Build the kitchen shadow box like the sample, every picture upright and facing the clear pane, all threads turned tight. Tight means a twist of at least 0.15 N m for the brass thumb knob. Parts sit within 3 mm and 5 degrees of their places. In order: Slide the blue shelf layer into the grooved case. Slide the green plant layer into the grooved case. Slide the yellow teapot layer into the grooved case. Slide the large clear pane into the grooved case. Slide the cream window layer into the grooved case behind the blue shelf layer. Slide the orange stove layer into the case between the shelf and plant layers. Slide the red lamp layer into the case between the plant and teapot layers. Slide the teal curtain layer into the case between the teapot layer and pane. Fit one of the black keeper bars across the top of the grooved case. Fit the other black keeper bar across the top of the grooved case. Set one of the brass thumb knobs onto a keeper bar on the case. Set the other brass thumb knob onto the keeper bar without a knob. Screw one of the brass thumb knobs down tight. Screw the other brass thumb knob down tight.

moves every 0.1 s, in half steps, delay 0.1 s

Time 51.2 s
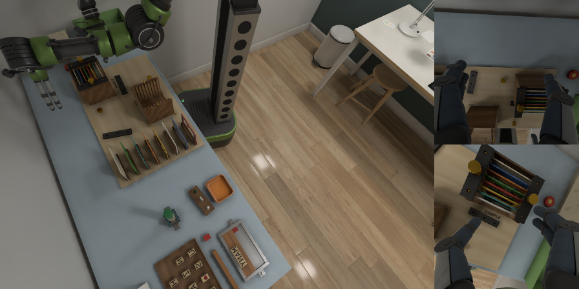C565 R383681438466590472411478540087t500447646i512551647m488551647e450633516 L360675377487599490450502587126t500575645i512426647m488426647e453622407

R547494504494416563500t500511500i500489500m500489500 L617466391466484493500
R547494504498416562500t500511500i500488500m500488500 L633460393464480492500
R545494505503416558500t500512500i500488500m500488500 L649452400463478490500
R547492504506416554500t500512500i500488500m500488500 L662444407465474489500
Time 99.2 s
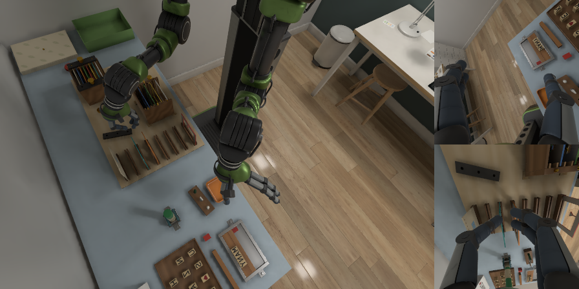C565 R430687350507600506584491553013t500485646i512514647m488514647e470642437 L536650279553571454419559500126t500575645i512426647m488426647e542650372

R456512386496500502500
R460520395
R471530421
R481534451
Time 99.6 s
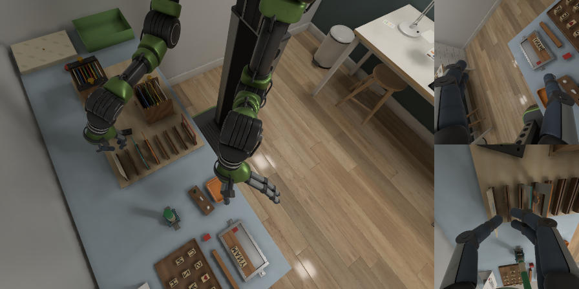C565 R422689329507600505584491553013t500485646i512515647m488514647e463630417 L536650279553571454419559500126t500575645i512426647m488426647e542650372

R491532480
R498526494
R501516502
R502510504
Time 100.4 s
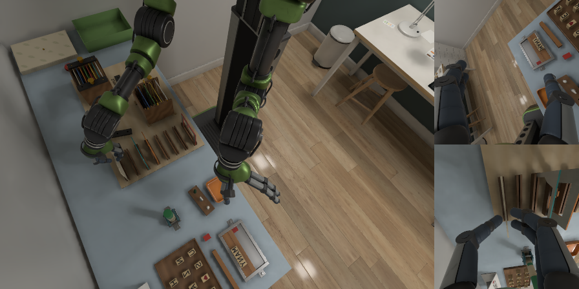C565 R419696322507600504584492553013t500485646i512515647m488514647e460622409 L536650279553571454419559500126t500575645i512426647m488426647e542650372

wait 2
R501498502
R500504504500498500500
R496514510
R494520516
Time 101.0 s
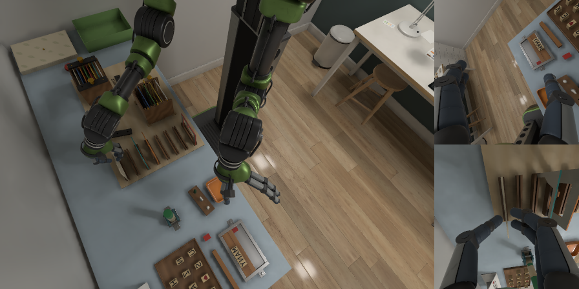C565 R419696322507600504584492554013t500485646i512514647m488514647e460622409 L536650279553571454419559500126t500575645i512426647m488426647e542650372

R494524516
R496520510t500506500i500494500m500494500
R499516507
R500508504t500506500i500493500
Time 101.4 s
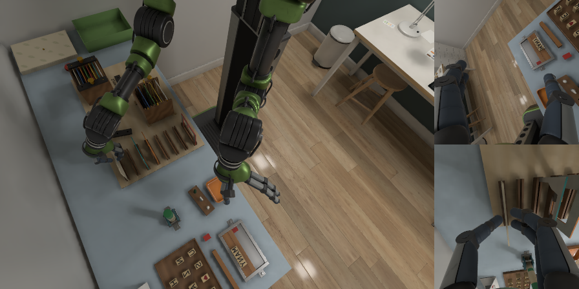C565 R418700324507600505584492554012t500485646i512514647m488514647e460623410 L536650279553571454419559500126t500575645i512426647m488426647e542650372

Rt500506499i500493499m500494499
Rt500502499i500497499m500498499
Rt500506497i500495497m500496498
Rt500509495i500493496m500493497
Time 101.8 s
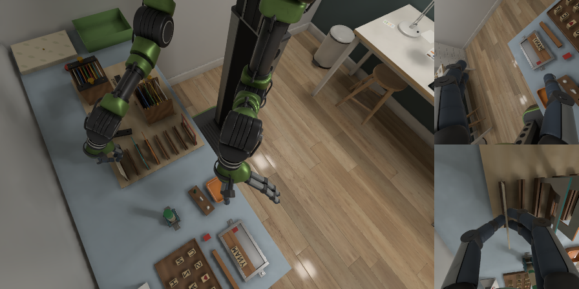C565 R418702324507600504584492554000t500491646i512508647m488508647e459623410 L536650279553571454419559500126t500575645i512426647m488426647e542650372

Rt500511495i500492496m500492497
R501484502
R501456502t500509496
R502422504
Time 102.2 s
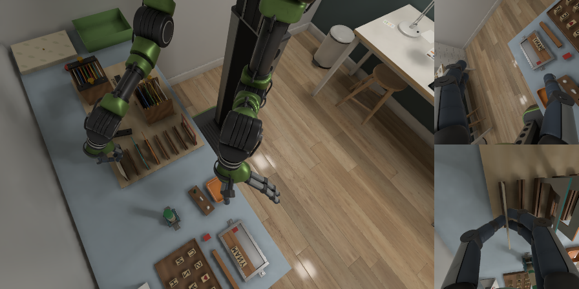C565 R418701324507600504584492554000t500492645i512507646m488507646e459623410 L536650279553571454419559500126t500575645i512426647m488426647e542650372

R502396504
R503382512
R504378524
R509386546
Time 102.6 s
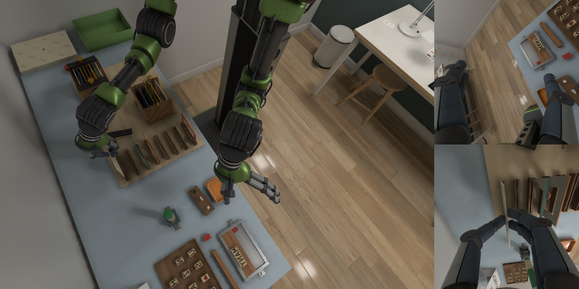C565 R418686325506600504584492554000t500492645i512507646m488507646e461626413 L536650279553571454419559500126t500575645i512426647m488426647e542650372

R515404572503500501500
R520428594
R524456612505500502500
R526478622505500502500
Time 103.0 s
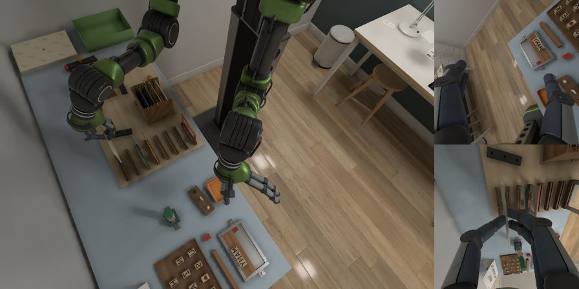C565 R420668335506600504584493554000t500492645i512507646m488507646e463632420 L536650279553571454419559500126t500575645i512426647m488426647e542650372

R527494625505500502500
R528500627505500502500
R528504627505500502500
R526506628505500502500
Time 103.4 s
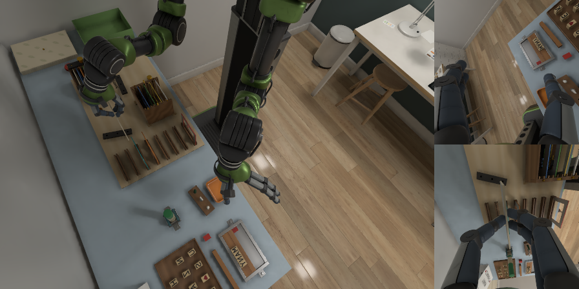C565 R425665356504600506584493554000t500492645i512507646m488507646e468642436 L536650279553571454419559500126t500575645i512426647m488426647e542650372

R526506628507500501500
R526504626
R525504620505500502500
R522504603
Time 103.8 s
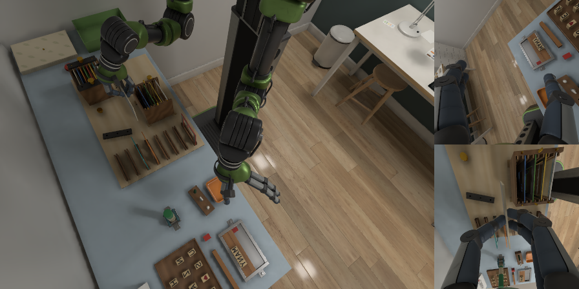C565 R429666375503600509584493554000t500492645i512507646m488507646e475648453 L536650279553571454419559500126t500575645i512426647m488426647e542650372

R517502582
R512504554503500501500
R507512527
R503516512
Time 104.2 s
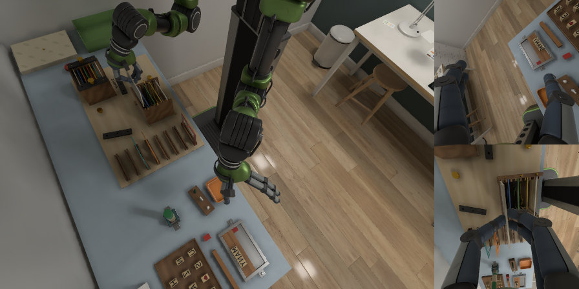C565 R433667393502599510584493554000t500492645i512507646m488507646e480650466 L536650279553571454419559500126t500575645i512426647m488426647e542650372

R502516504m500492496
R501510502
R501506502
hold
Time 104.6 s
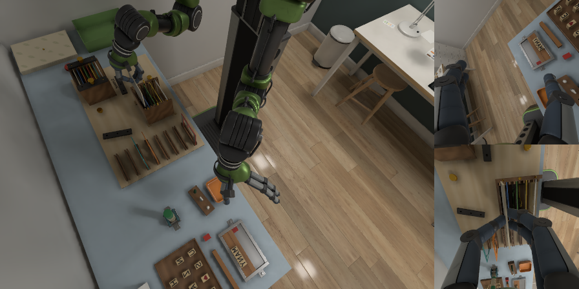C565 R433669394502599511584492554000t500492645i512507646m488507646e481650468 L536650279553571454419559500126t500575645i512426647m488426647e542650372

R501502502
R501500502
hold
hold
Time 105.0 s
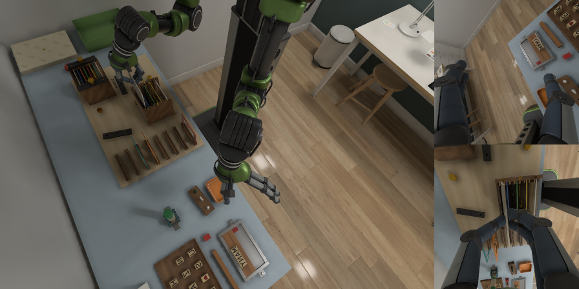C565 R433670394502599511584492554000t500492645i512507646m488507646e481650468 L536650279553571454419559500126t500575645i512426647m488426647e542650372

R501504502501500497500
R501510502502500495500
R501514502
R501516502
R502516499502500499500
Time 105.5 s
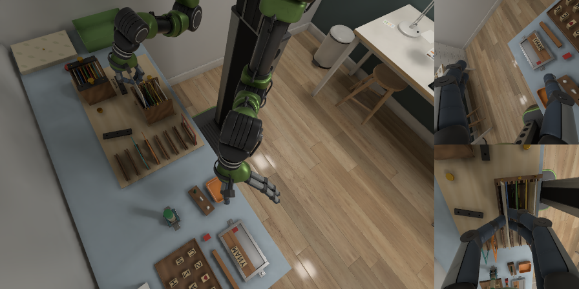C565 R433671394504599512584490554000t500492645i512507646m488507646e481650467 L536650279553571454419559500126t500575645i512426647m488426647e542650372

R504514498
R504514498
R503516501
R499522507494500496500
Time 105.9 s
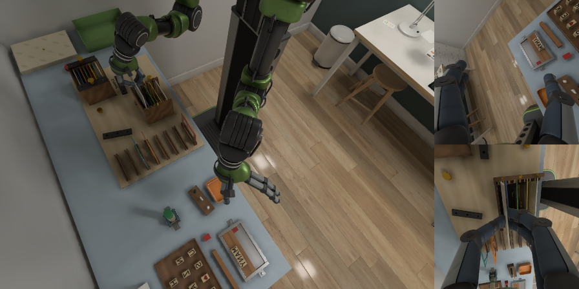C565 R433674394504599513584489553000t500492645i512507646m488507646e481650467 L536650279553571454419559500126t500575645i512426647m488426647e542650372

R494526511489500494500
R492538517488500492500
R494548516489500494500
R496554510
